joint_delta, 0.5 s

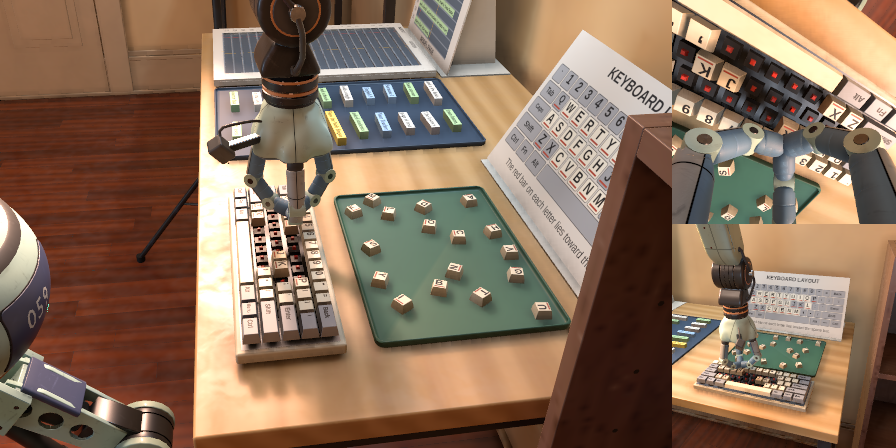R joints -7 16 128 -2 25 -85, 342 43 44, 0 0 -100, -6 100 0, 0, tips 0 -7 132, 6 3 132, -6 3 132. Torso joints 211. Base. Camera 325 -637 480, 8 83 -55, 100 -9 1

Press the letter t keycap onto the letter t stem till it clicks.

R582546342534611633530t500484500i514509501m486508501 B500500500
